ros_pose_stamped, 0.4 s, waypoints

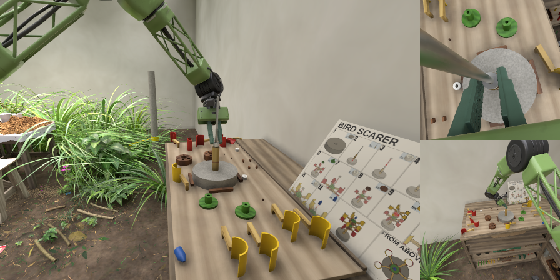R 862 -162 157, -23 -57 -78, -93 38 0, 20. Base. Camera 433 -738 413, 54 78 -32, 83 -56 3
pose: {position: {x: 0.8623, y: -0.1623, z: 0.1571}, orientation: {x: 0.526, y: -0.785, z: 0.184, w: 0.272}}
gripper: {position: 0.0203}
base: {forward: 0.0000, left: 0.0000, turn_left: 0.000}

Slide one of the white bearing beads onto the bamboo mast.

pose: {position: {x: 0.8623, y: -0.1624, z: 0.1519}, orientation: {x: 0.526, y: -0.785, z: 0.184, w: 0.271}}
gripper: {position: 0.0000}
base: {forward: 0.0000, left: 0.0001, turn_left: 0.000}
